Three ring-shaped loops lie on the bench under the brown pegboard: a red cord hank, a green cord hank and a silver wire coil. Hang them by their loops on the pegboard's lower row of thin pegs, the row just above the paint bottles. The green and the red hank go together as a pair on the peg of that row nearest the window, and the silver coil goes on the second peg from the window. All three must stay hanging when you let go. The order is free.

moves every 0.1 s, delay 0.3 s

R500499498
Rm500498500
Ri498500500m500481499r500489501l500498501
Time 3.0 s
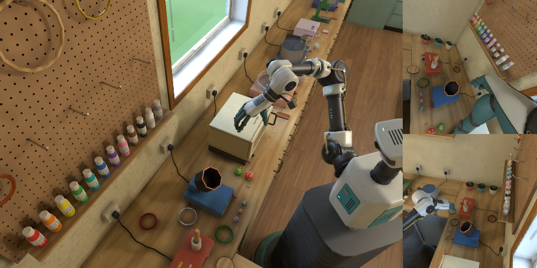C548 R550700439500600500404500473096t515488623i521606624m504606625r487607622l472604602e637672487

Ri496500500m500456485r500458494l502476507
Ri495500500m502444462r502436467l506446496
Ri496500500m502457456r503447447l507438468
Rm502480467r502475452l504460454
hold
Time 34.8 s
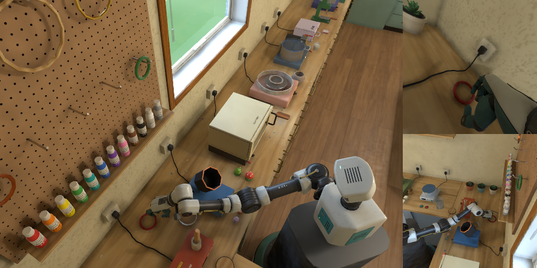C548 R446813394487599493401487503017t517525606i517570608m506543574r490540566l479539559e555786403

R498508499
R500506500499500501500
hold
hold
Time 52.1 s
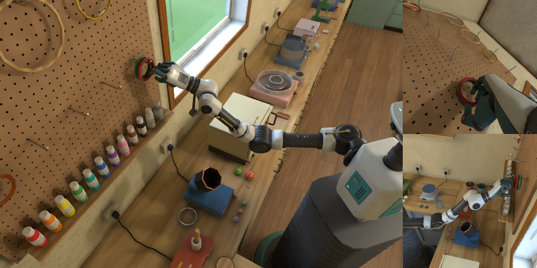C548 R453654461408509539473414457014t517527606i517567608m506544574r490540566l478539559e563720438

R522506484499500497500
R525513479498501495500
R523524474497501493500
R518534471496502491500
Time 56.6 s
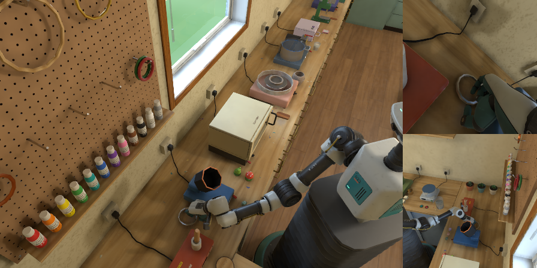C548 R493821396500600500408500539018t517524606i517569608m506544574r490540566l478539559e595769402

R500506499
R501503500
hold
hold
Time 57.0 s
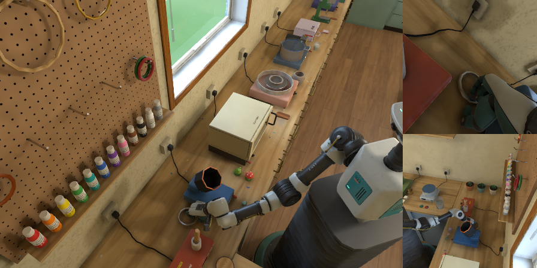C548 R493826396500600500408500539018t517524606i517569608m506544574r490540566l478539559e594768402

hold
hold
Ri499501500
R501500500
Ri499501501
R501500500
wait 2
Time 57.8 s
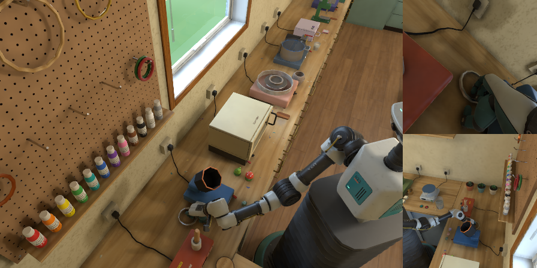C548 R493827397500600500408500539018t517524606i517569607m506544574r490540566l478539559e594768402

R501501500t500505500i500496501
hold
Ri500496501
R502502499i500496500
Ri500496501
Rt500502501i500496501
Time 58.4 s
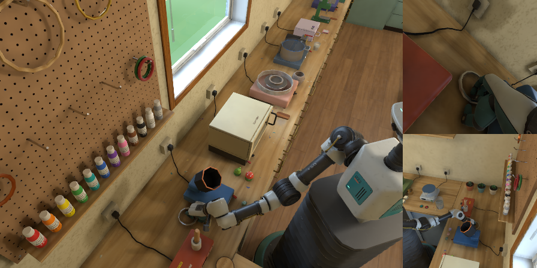C548 R492827397499600500408499539012t517528606i517566607m506544574r490540566l478539559e594768402

Rt500503501i500496501
Rt500504500i500496500
Ri500495500
Rt500503500
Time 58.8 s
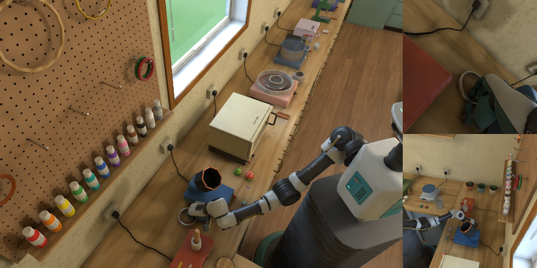C548 R492827397499600500408499539008t517530606i518562607m506544574r490540566l478539559e594768402

Rt500503500i500496501
R503502499t500503500i500496501
Rt501500500i500496501
Rt501501499i501498499
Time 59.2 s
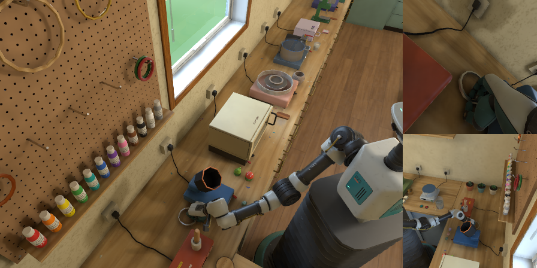C548 R492827397499600500408499539002t517534606i518558607m507544574r490540566l478539559e594768402

Rt501507496i501493496m500500497r500500498l501500498
Rt501514492i502489492r500500497
Rt501514492i502488493m500500497l501500497
Rt502514493i502487493m500500497r500500497
Rm500500497r500500497l501500498
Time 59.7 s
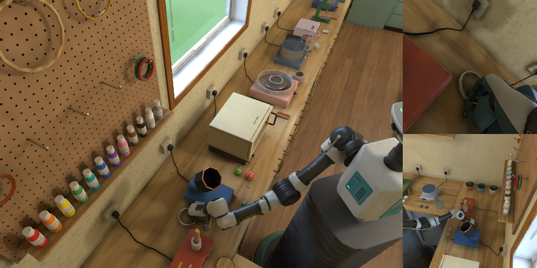C548 R492827397499600500408499539000t518535605i519555606m507544573r490540565l479539559e594768402

R500498499502498501500m500500497l500500498
R497494501504497503500m500500497r500500497l500500498
R493488500505495505500
R491481499506492507500m500500497r500501497l500501498
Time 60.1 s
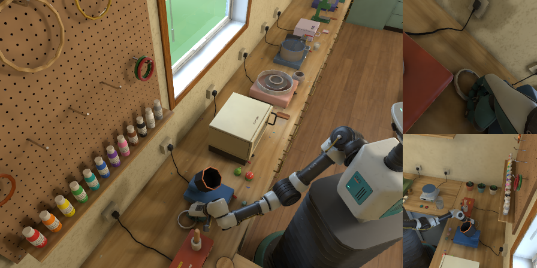C548 R492827396499600501408499539000t516537604i519555607m507544569r490540561l479539556e594768402

R489475498508490509500
R488470498510490511500i503487491m500500497r500501498l500501498
R487464499511490512500
R487461499510490512500m500501498r500501498l500501498
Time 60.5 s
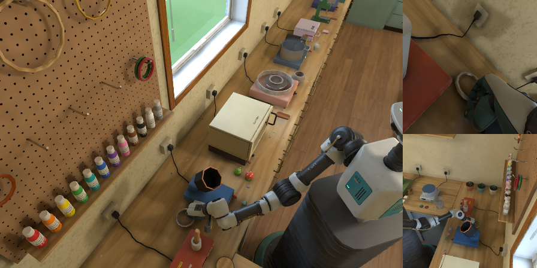C548 R489822397491599508405489529000t517537605i519555608m507544566r490541559l479540553e595769402

R486456500510490512500
R487452502510490513500
R489448504509491513500
R491447505507492512500
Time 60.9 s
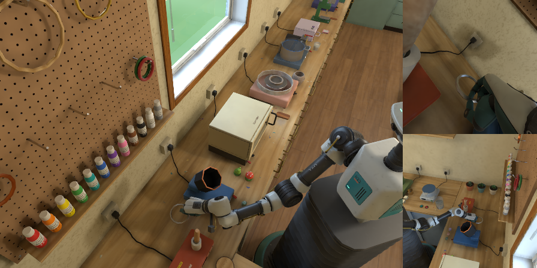C548 R482807397472594520406469511000t517537605i519555608m507544563r490542557l478541551e596770402

R492445506506493511500
R493446506506494511500
R494446506505495510500
R494446507504496510500
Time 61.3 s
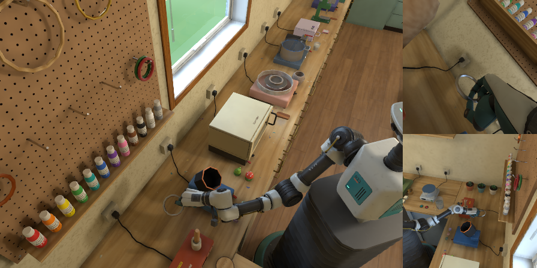C548 R476785399453584527412452494000t517537605i519555608m507545563r490542556l478541551e596770403

R494445507504496510500
R494446507504496509500
R494445507504496509500
R495446508503497508500t503512494i503486490r499501500
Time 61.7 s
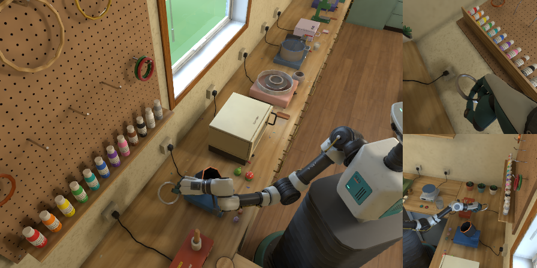C548 R472762403439574529421441484000t517537605i519555608m507545563r490542556l478541551e593768405

R496445508503497508500
R496445508503496508500
R496445508503496508500
R496445508503497508500
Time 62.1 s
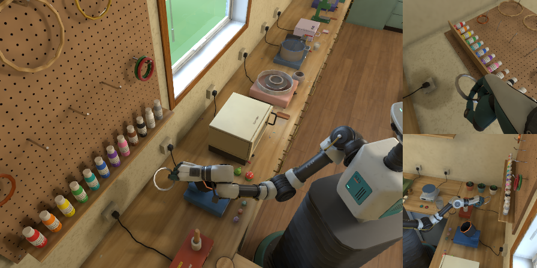C548 R468738406429564529430433477000t517537605i519555608m507545563r490542556l478541551e586763407

R497446508503497508500
R498445509503496508500
R498445508502496508500
R498446509502497508500
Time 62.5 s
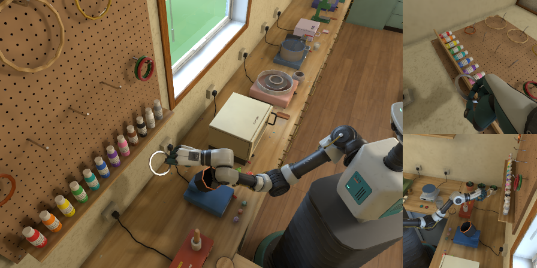C548 R466715410421554528439426470000t517537605i519555608m507545563r490543556l478541551e578755409

R498445509503497508500
R499446509503496507500
R499445509502496507500
R500447510502496507500
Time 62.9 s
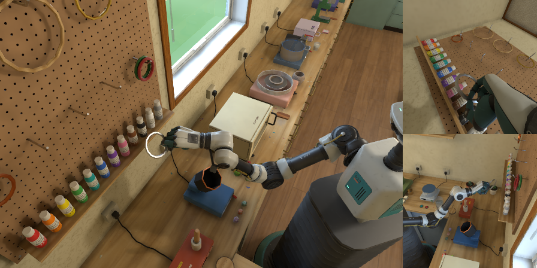C548 R464692414414544525450421464000t517537605i519555608m507545563r490543556l478541551e571745413

R500452509502497507500
R501458507502497506500
R501465505502498505500
R502470505501498504500t504512495i503486489
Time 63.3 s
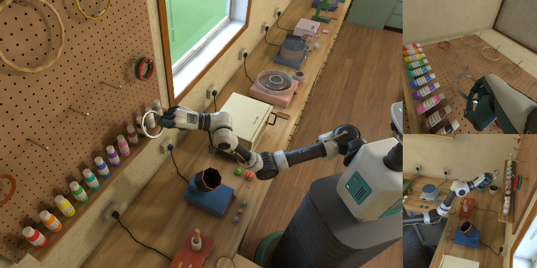C548 R462669419408534522460418459000t517537605i519555608m507545563r490543556l478541551e565732417

R501477503501498503500
R502483502
R502490501
R502495500500500501500
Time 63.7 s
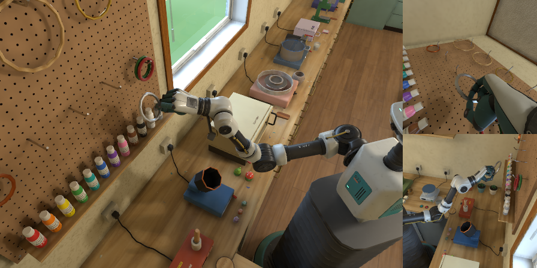C548 R462655421406527519467417456000t517537605i519555608m507545563r490543556l478541551e562723419

hold
hold
hold
hold
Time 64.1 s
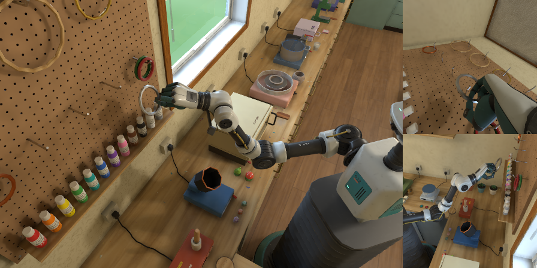C548 R461652422405526519468417455000t518536605i519555607m507545563r490543556l478541551e562722419

R503497498
hold
R503497498
hold
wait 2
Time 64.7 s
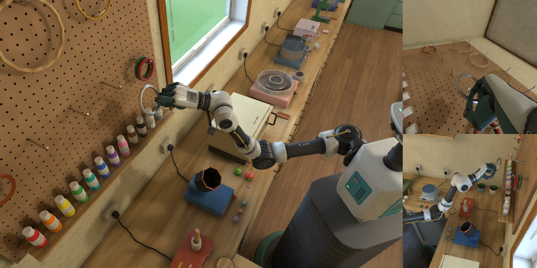C548 R462652422405526519468417455000t518536605i519555607m507545563r490543556l478541551e562722419

R497496498
R491493496
R485492496
R481492496
R478491499
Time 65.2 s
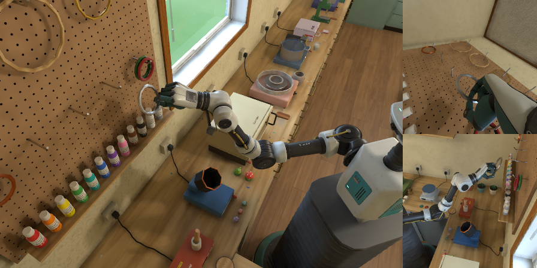C548 R459651421405526519468417455000t518536605i519555607m507545563r490543556l478541551e562719418

R476492502
R476494508t502512496
R478496511
R481500512
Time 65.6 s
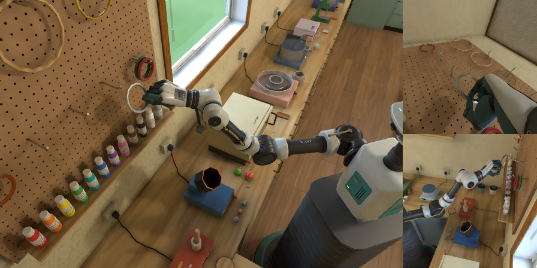C548 R449649421405526519468417455000t518536605i519555607m507545563r490543556l478541551e561709417

R485505510
R490509507
R494509503
R497507501
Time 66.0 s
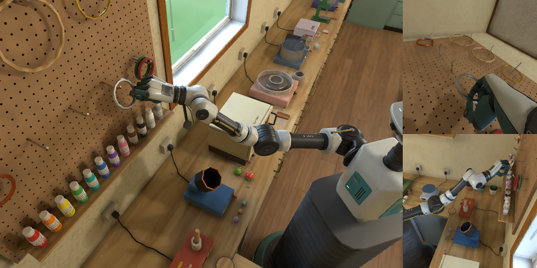C548 R440650427405526519468417455000t517537606i519555608m507545563r490543556l478541551e561697420

R501505500
hold
R503500499
hold
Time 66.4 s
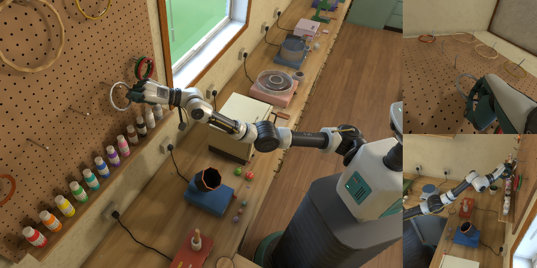C548 R437654428405526519468417455000t517537606i519555608m507545563r490543556l478541551e561696421

hold
Rt502506498i502492495
R504498498t499500500i500499500
Rt500498500i500502500
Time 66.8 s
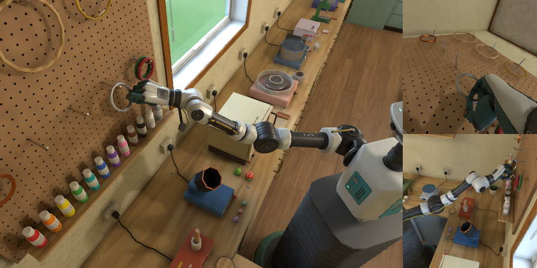C548 R437654428405526519468417455000t517537606i519555608m507545563r490543556l478541551e561697421

R503499498t500496501i499504500
Rt500491500i498512499m500499503r500499502l500499501
R503500499t500491501m500499506r501497503l501497503
R503501499t500495500r500498506l501498505
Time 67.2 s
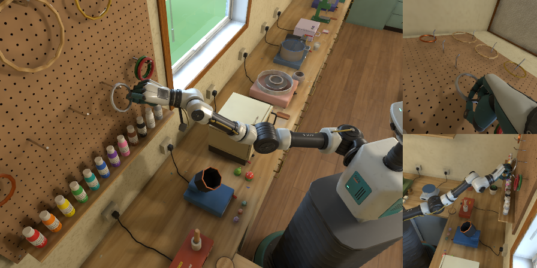C548 R437654428405526519468417455002t517534606i519557608m507545563r490543556l478541551e561698421

R503501499m500500506r500499504
Rm500500506r500500503l500500503
Rr500500502l500501503
Rr500500502
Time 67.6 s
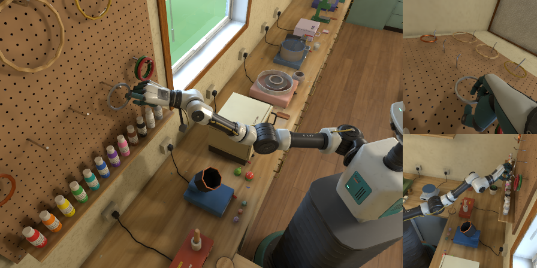C548 R437655428405526519468417455014t517527607i517568607m507544569r490540561l479539555e560699421

Rm500500501r500500502l500500502
Rr500500502
R504498497r500500502l500500501
R510498494r500500502l501500501
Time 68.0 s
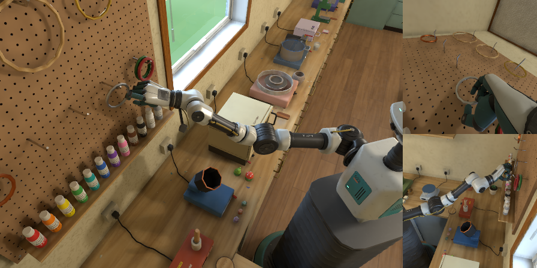C548 R437655428405526519468417455014t517527607i517568607m507543573r490540564l478540558e560699421

R516499490
R523499487
R530498485
R536499485
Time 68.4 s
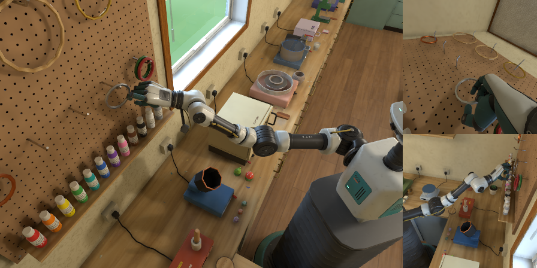C548 R440655426405526519468417455014t517527607i517568607m507543574r490540566l479539559e560705420

R538500488
R537501491
R534502493
R529502495
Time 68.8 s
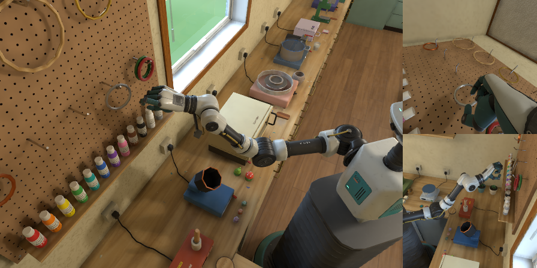C548 R454656420405526519468416455014t517527607i517568607m507543574r490540566l479539559e562720418

R524501497
R518500498
R513500499
hold
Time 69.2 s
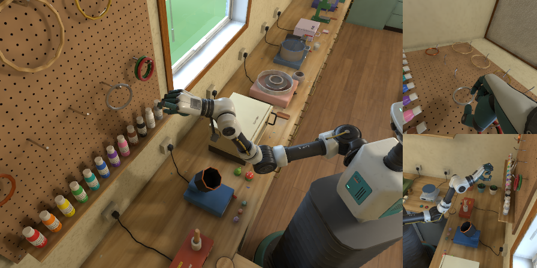C548 R467657419405526519468416455014t517527607i517568607m507543574r490540566l479539559e564729417

R503499499
hold
R502498499
hold
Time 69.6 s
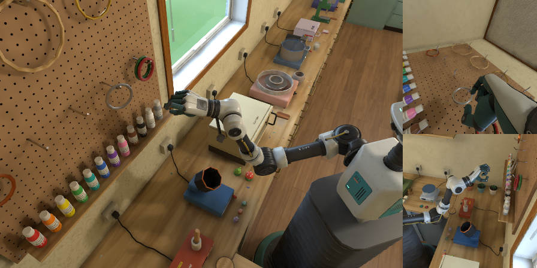C548 R470658419405526519468417455014t517527607i517568607m507543574r490540566l479539559e565731417

hold
hold
hold
hold
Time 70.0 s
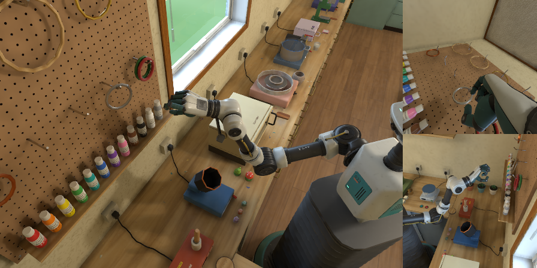C548 R470658418405526519468417455014t517527607i517568607m507543574r490540566l479539559e565731417

hold
hold
hold
hold
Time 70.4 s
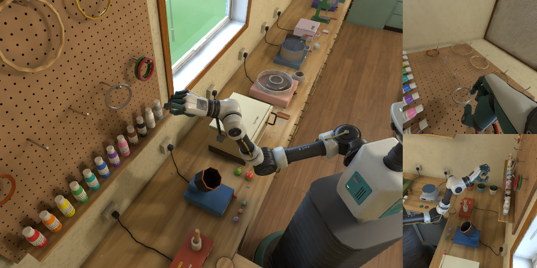C548 R470658419405526519468417455014t517527607i517568607m507543574r490540566l479539559e565731417

hold
hold
hold
hold
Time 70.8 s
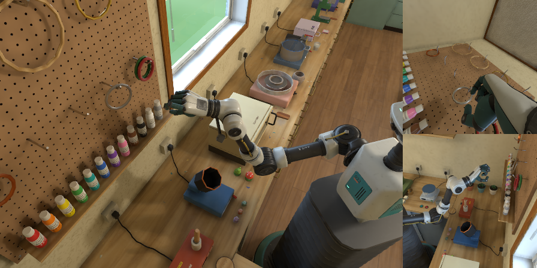C548 R470658419405526519468417455014t517527607i517568607m507543574r490540566l479539559e565731417

hold
hold
hold
hold
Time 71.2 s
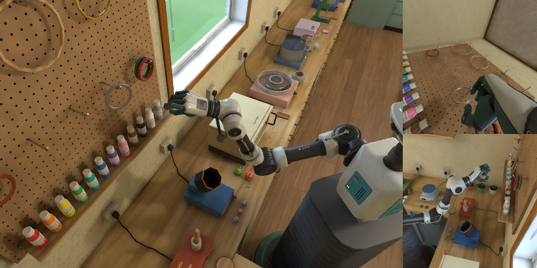C548 R470658419405526519468417455014t517527607i517568607m507543574r490540566l479539559e565731417

done
